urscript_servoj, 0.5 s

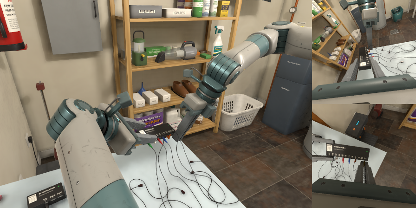R joints 94 57 -103 121 -115 67 98, 615 -276 899, 41 8 -91, -41 -88 -26, 5. L joints 71 0 -58 49 106 -77 89, 694 -191 952, -25 -79 -55, -82 48 -32, 44. Torso joints 668. Camera 516 258 1293, 28 -85 -45, -95 -32 2
servoj([1.6370, 0.9893, -1.7925, 2.1151, -2.0050, 1.1730, 1.7136]) # right
rq_move(245) # right
servoj([1.2401, 0.0028, -1.0089, 0.8627, 1.8517, -1.3372, 1.5454]) # left
rq_move(167) # left
set_torso([0.668])

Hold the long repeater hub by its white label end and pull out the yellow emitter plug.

servoj([1.6332, 0.9896, -1.7880, 2.1218, -2.0024, 1.1769, 1.7345]) # right
rq_move(254) # right
servoj([1.2473, -0.0067, -1.0109, 0.8400, 1.8577, -1.3607, 1.5301]) # left
rq_move(187) # left
